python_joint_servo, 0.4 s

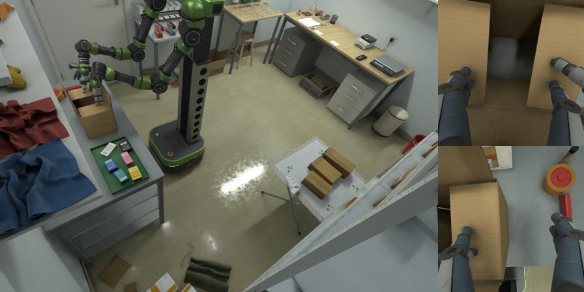R joints -1 19 96 40 -91 91, 659 -140 222, 41 1 -91, 1 -100 0, 126, tips 0 -76 145, 12 74 146, -12 74 147. L joints -17 24 92 33 -91 111, 620 8 224, 22 3 -98, 1 -100 -2, 126, tips 0 75 146, 12 -74 147, -12 -71 148. Torso joints 715. Base. Camera 809 1331 1333, -46 -43 -77, -81 57 16
right.servo_j([-0.017, 0.339, 1.668, 0.700, -1.580, 1.583])
right.gripper.move(0.126)
right.move_thumb(0.000, -0.076, 0.145)
right.move_index(0.012, 0.074, 0.146)
right.move_middle(-0.012, 0.074, 0.147)
left.servo_j([-0.295, 0.413, 1.610, 0.575, -1.588, 1.935])
left.gripper.move(0.126)
left.move_thumb(0.000, 0.075, 0.146)
left.move_index(0.012, -0.074, 0.147)
left.move_middle(-0.012, -0.071, 0.148)
torso.move(0.715)
base.move(0.000, 0.000, 0.000)

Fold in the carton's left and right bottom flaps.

right.servo_j([0.003, 0.399, 1.806, 0.719, -1.741, 1.698])
right.move_thumb(0.000, -0.074, 0.146)
left.servo_j([-0.294, 0.410, 1.604, 0.576, -1.582, 1.932])
left.move_thumb(0.000, 0.075, 0.145)
left.move_index(0.012, -0.073, 0.147)
left.move_middle(-0.012, -0.067, 0.149)
